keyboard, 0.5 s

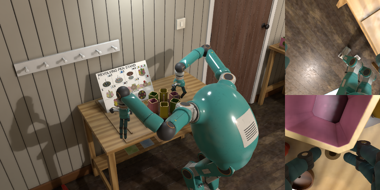R 234 1120 1688, 1 100 0, -77 0 64, 33, tips 0 -26 145, 12 24 147, -12 24 147. L -128 989 1176, 0 100 0, 15 0 99, 126, tips 0 75 145, 12 -74 147, -12 -74 147. Base. Camera 1998, -2 55 84, 100 3 0

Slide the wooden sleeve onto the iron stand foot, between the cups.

R> f5 x19 thumb 0 6 0 index 0 -7 0 middle 0 -6 0
